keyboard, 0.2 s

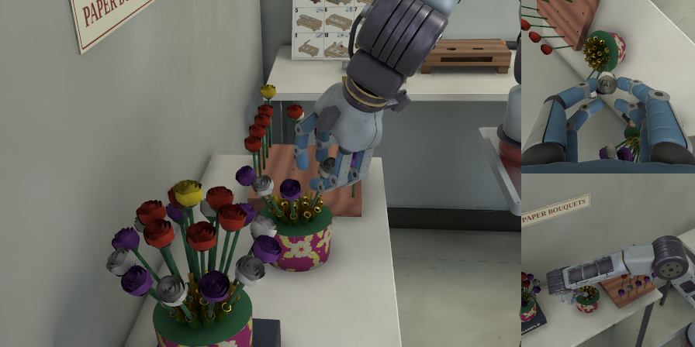R 67 389 745, -32 86 39, 45 50 -74, 23, tips 18 -20 146, 18 19 147, -18 17 146, -18 -17 145. Camera 575, -2 47 88, 100 5 0

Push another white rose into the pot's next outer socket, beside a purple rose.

> f3 x17 thumb 0 2 -1 index 0 -4 -2 middle 0 -2 -2 ring 0 3 -2
